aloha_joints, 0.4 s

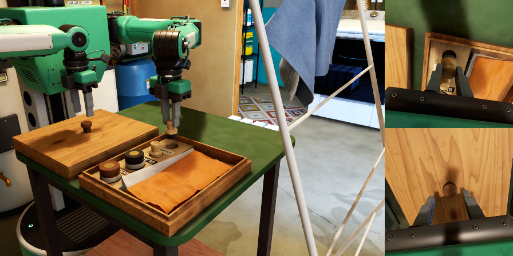R joints 101 49 -96 131 -84 87 -8, 420 -175 111, 1 1 -100, 100 0 1, 52. L joints 91 3 -88 64 90 -93 -28, 669 -64 102, -1 1 -100, 100 1 -1, 24. Torso joints 547. Base. Camera 1243 -689 435, -58 72 -39, 78 62 -1
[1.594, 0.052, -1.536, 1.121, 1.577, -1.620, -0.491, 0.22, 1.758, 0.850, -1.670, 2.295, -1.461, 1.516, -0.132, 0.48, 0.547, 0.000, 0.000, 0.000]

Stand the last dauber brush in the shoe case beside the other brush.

[1.572, 0.051, -1.543, 1.122, 1.558, -1.599, -0.490, 0.00, 1.758, 0.851, -1.670, 2.295, -1.461, 1.516, -0.132, 0.48, 0.547, 0.000, 0.000, 0.000]
